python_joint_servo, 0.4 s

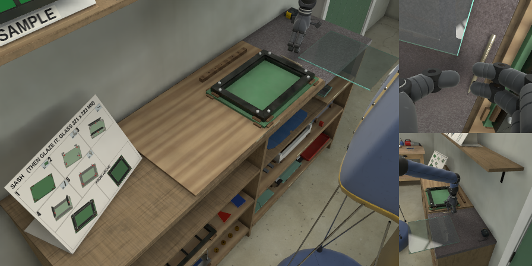R joints 87 79 -108 92 -67 6 7, 603 -699 50, -1 13 -99, -8 99 13, 16, tips 0 -20 158, 15 19 160, -15 18 160. Torso joints 833. Base. Camera 135 867 1124, 37 -58 -73, -84 -54 0
arm.servo_j([1.511, 1.385, -1.887, 1.598, -1.176, 0.106, 0.127])
arm.gripper.move(0.016)
arm.move_thumb(0.000, -0.020, 0.158)
arm.move_index(0.015, 0.019, 0.160)
arm.move_middle(-0.015, 0.018, 0.160)
torso.move(0.833)
base.move(0.000, 0.000, 0.000)

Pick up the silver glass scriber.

arm.servo_j([1.471, 1.389, -1.849, 1.638, -1.122, 0.101, 0.449])
arm.move_thumb(0.000, -0.020, 0.159)
arm.move_index(0.015, 0.018, 0.160)
arm.move_middle(-0.015, 0.019, 0.160)
